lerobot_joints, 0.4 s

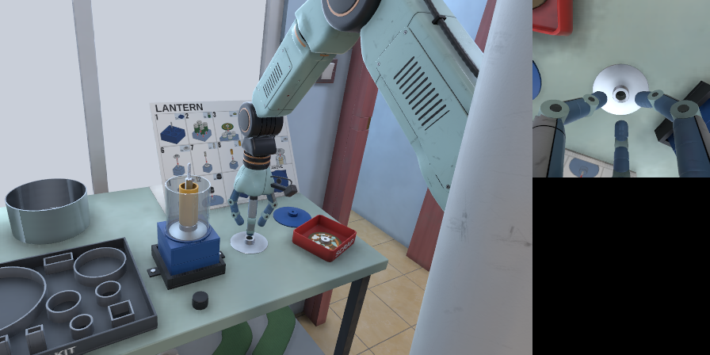R joints -2 40 94 0 41 -91, 530 15 54, -1 0 -100, -5 100 0, 39, tips 0 -28 147, 24 14 147, -24 14 147. Torso joints 309. Camera -107 358 503, 79 -46 -41, -46 -88 10
{"j1.pos": -1.5, "j2.pos": 39.8, "j3.pos": 94.5, "j4.pos": 0.0, "j5.pos": 41.0, "j6.pos": -91.4, "grip.pos": 28, "thumb_x.pos": 0.0, "thumb_y.pos": -28.0, "thumb_z.pos": 146.7, "index_x.pos": 23.9, "index_y.pos": 13.8, "index_z.pos": 146.6, "middle_x.pos": -23.7, "middle_y.pos": 13.9, "middle_z.pos": 146.7, "t1.pos": 308.9}

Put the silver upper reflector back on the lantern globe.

{"j1.pos": -1.5, "j2.pos": 41.3, "j3.pos": 94.6, "j4.pos": -0.2, "j5.pos": 39.2, "j6.pos": -91.3, "grip.pos": 28, "thumb_x.pos": 0.0, "thumb_y.pos": -28.4, "thumb_z.pos": 146.9, "index_x.pos": 23.6, "index_y.pos": 13.5, "index_z.pos": 146.5, "middle_x.pos": -23.5, "middle_y.pos": 13.4, "middle_z.pos": 146.6, "t1.pos": 308.9}
